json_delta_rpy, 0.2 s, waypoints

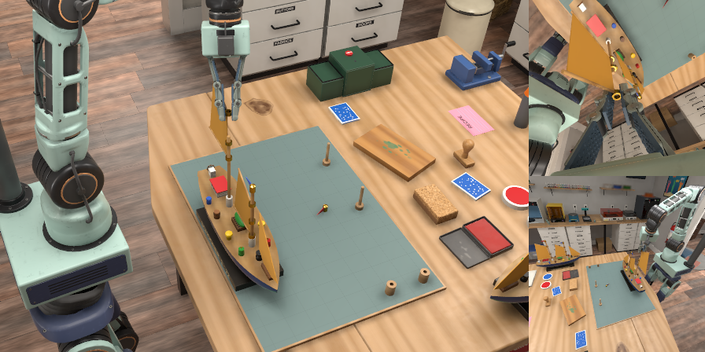R 379 25 376, -12 -31 -94, 91 -41 2, 13. Base. Camera -90 -999 1254, 35 64 -69, 89 -46 3

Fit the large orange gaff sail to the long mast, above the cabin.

{"arm": {"position": {"x": 0.0, "y": 0.0, "z": -30.0}, "rotation": {"roll": 0.1, "pitch": 0.1, "yaw": -0.3}, "grip": 0.00}, "base": {"forward": 0.2, "left": 0.3, "turn_left": 0.0}}
